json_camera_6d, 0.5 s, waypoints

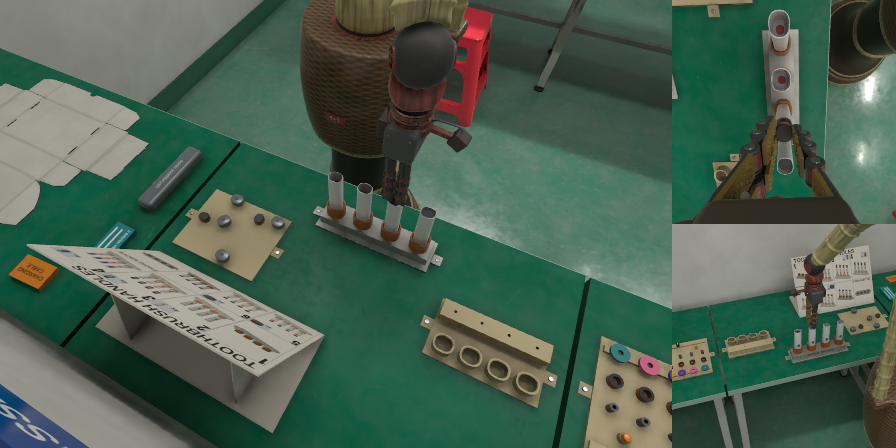R 116 -66 753, 2 54 84, 45 -76 47, 19. Base. Camera 787, -2 -55 -84
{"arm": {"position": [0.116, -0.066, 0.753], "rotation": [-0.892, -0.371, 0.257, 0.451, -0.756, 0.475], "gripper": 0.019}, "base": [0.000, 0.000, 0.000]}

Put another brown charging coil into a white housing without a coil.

{"arm": {"position": [0.116, -0.060, 0.762], "rotation": [-0.892, -0.372, 0.257, 0.451, -0.755, 0.476], "gripper": 0.009}, "base": [0.000, 0.000, 0.000]}
